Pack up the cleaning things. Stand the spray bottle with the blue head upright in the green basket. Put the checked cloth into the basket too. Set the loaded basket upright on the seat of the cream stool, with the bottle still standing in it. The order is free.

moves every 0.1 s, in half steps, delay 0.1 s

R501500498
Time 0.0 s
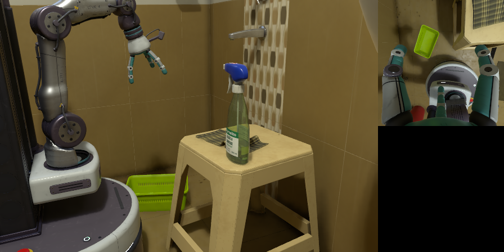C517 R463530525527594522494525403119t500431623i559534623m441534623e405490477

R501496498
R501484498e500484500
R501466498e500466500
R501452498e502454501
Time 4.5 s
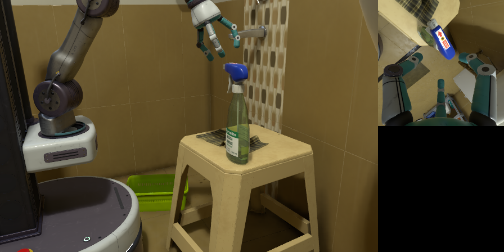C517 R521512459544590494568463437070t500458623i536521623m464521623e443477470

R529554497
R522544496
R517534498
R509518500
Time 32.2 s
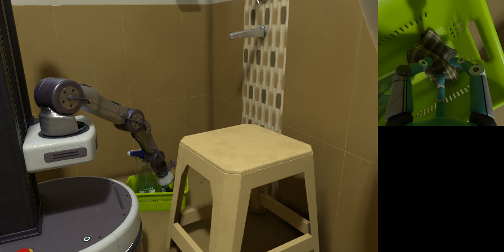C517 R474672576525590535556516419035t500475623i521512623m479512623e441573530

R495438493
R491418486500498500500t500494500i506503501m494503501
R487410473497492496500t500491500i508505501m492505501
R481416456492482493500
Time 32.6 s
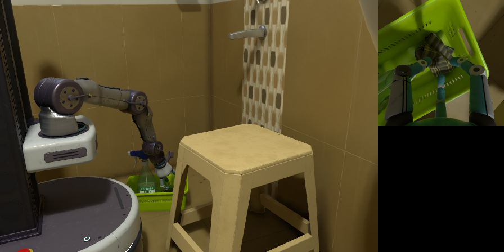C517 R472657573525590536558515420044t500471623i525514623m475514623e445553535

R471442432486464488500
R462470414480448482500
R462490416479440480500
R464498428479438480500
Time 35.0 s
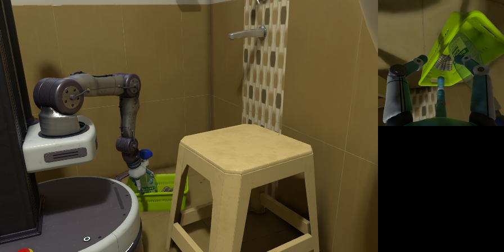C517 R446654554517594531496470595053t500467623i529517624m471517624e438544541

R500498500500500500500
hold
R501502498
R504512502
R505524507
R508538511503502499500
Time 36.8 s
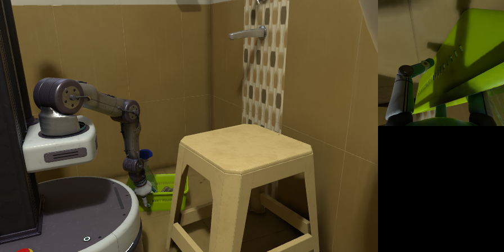C517 R450677560518593532497468595028t500479623i518510623m482510623e437567536

Rt500505500i496498500m504498500
Rt500506500i496497500m504497500
Rt500506499i496498500m504498500
Rt500506500i496498500m504498500
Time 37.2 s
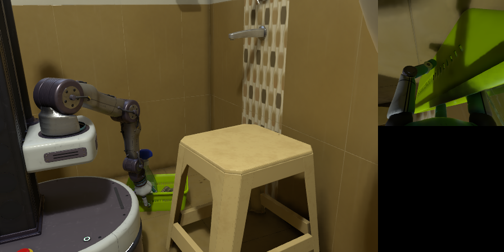C517 R450677560518593532497468595017t500486623i513508623m487508623e437567536

Rt500505500i496497500m504497500
Rt500499500i496497500m504498500
Rt500499500i496497500m504498500
Ri495497500m505497500
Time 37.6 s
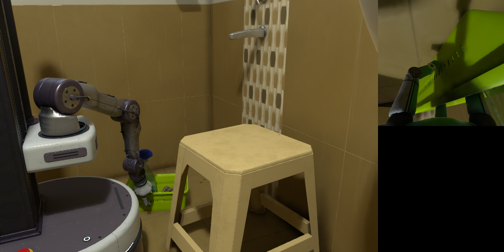C517 R450677560518593532497468595008t500489624i509505623m491505623e437567536

Ri495497500m505497500
Ri495497500m505497500
Rt500509496i491495494m509495494
Rt500522487i476486478m524486478
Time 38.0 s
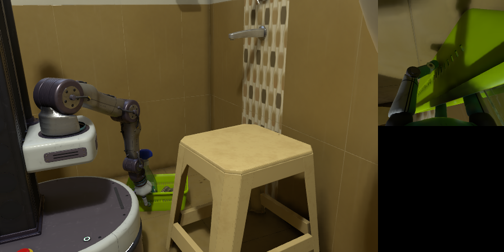C517 R450677560518593532497468595003t500488624i505503624m494503624e437567536

Rt500532475i467481458m534481458
Rt500532473i466480454m535480454
R500494500
R500482500
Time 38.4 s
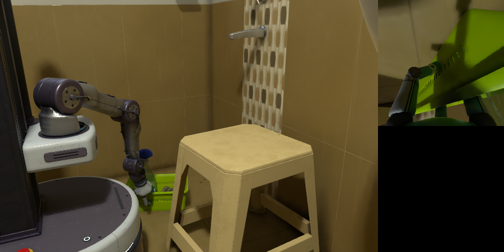C517 R450677560518593532497468595000t500492622i503502622m496502622e437567536

R500468500503500499500
R502458501505500498500
R500450500505502498500
R499452502505502498500
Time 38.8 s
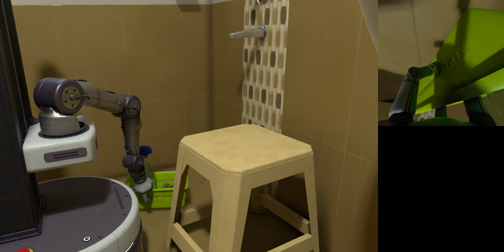C517 R450671559518593533497467594000t500492622i503502622m496502622e438560538

R497458501t500530475
R497476501
R497490501503500499500
hold
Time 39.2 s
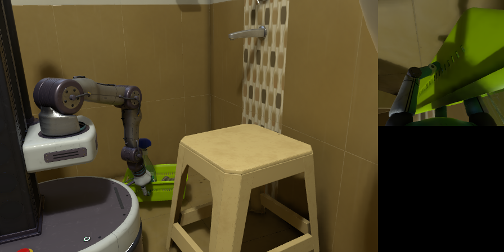C517 R450664559519592534498466594000t500492622i503502622m496502622e439555539

hold
Rm534480454
R499496502
R498496504
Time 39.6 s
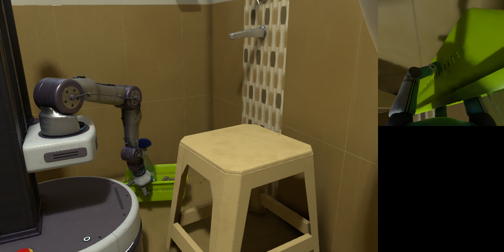C517 R450664559519592534498466594000t500492622i503502622m496502622e439555539

R497496505
hold
Rt500530476
hold
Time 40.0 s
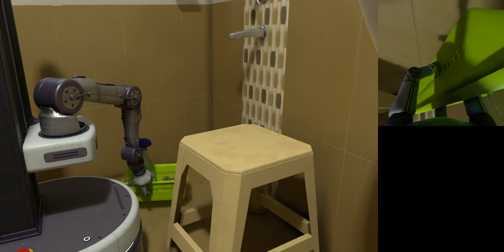C517 R450664560519592534498466594000t500492622i503502622m496502622e439555539

hold
R498484499i466480454
R501468498
R505446496503502499500m534480453
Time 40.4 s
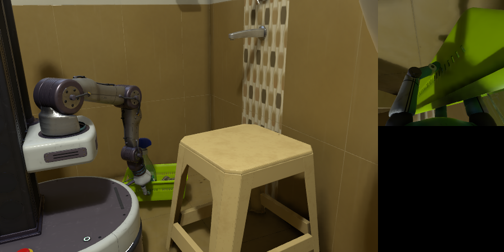C517 R450662560519592534498466594000t500492622i503502622m496502622e439552539

R508430493503504499500
R512410491503506499500
R513396489502508501500t500529476
R514388487502508501500
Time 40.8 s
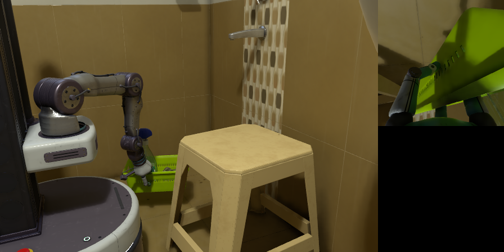C517 R452647558520592533501466594000t500492622i503502622m496502622e442535539

R515388485502506501500t500529477
R517388486503506499500
R517388486503506499500
R518388484502508501500
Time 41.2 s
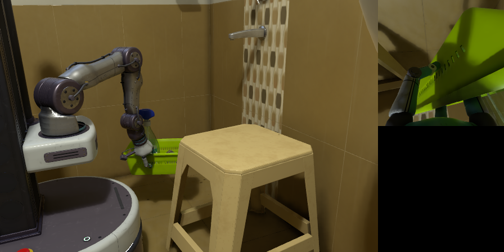C517 R456624554522592533505466594000t500492622i503502622m496502622e442512533

R518388484502508501500
R518388484503508499500m534480452
R520390484503508499500
R520390484503508499500
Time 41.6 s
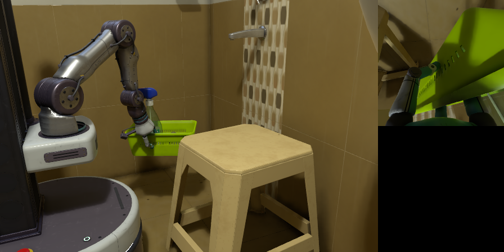C517 R459601551524592531511466593000t500492622i503502622m496502622e437491520

R521390482500508500500i466480453
R522390480500510500500
R528392479503512499500
R533396472503514499500t500529478
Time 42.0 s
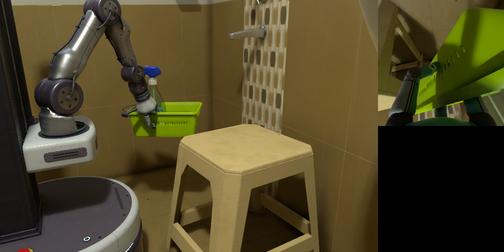C517 R464579546525592529517466593000t500492622i503502622m496502622e429477505

R540402465503518499500
R553416453503522499500
R564434441501526498500
R574460431501530498500
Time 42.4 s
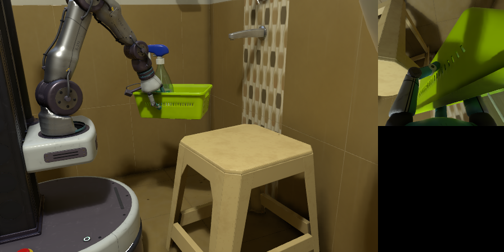C517 R473560538529592526529466589000t500492622i503502622m496502622e424471493

R579482425501534498500
R582496419501534498500
R583502418501534498500m534480451
R584506416501532498500
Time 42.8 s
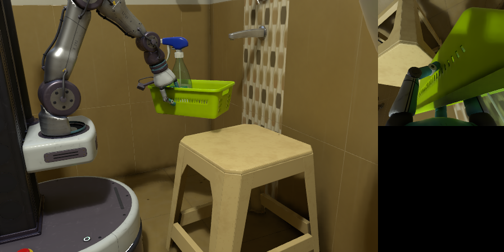C517 R488557522534592519549466580000t500492622i503502622m496502622e429472489

R582506415501532498500
R582506415501530498500t500528478
R580508416502528496500
R579510418502526496500
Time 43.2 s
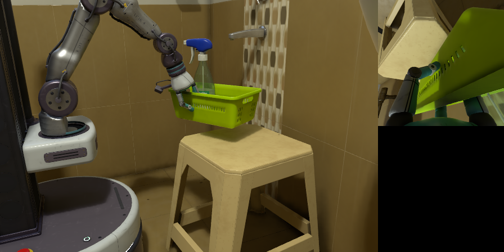C517 R504558506537592511565466568000t500492622i503502622m496502622e439476485

R575512420502524496500t500528479
R559524437501520498500
R543538455501512498500
R522544476500506496500i466480452
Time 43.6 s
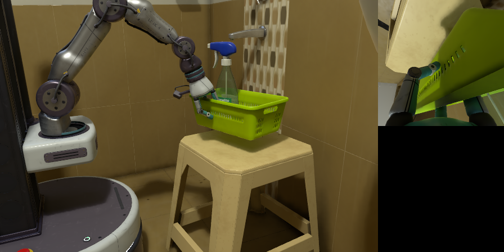C517 R518563491538592505575466557000t500492622i503502622m496502622e449482482

R507540490
R500532500
R499522502501500498500
R499510502m534480450
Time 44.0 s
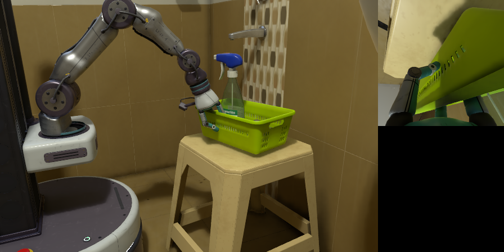C517 R520571489539592504575465556000t500492622i503502622m496502622e452485481

hold
hold
R499498502
hold
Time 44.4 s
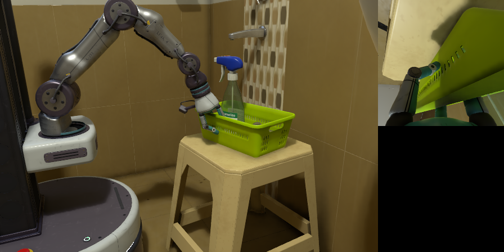C517 R520572489539592504575466556000t500492622i503502622m496502622e453485481

R500500500t500522486i470483466m530483465
Rt500508496i488493491m513493491
Rt500499500i501500500m499500500
Rt500497500i502501500m497501500
